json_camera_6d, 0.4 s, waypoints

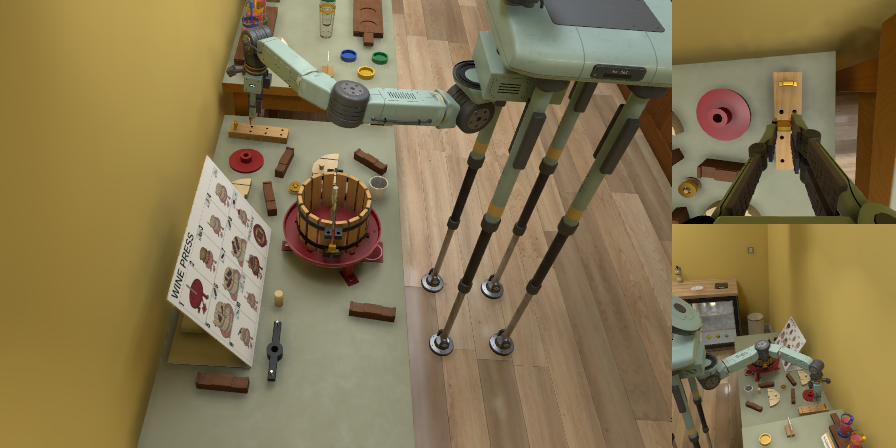R -258 -356 1735, -15 65 74, 11 -74 67, 17. Base. Camera 1180, 6 -66 -74
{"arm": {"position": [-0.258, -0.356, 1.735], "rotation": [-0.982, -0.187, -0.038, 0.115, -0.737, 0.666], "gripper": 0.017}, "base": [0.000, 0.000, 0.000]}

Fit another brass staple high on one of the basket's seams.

{"arm": {"position": [-0.201, -0.302, 1.609], "rotation": [-0.895, -0.412, 0.172, 0.423, -0.657, 0.624], "gripper": 0.000}, "base": [0.000, 0.000, 0.000]}
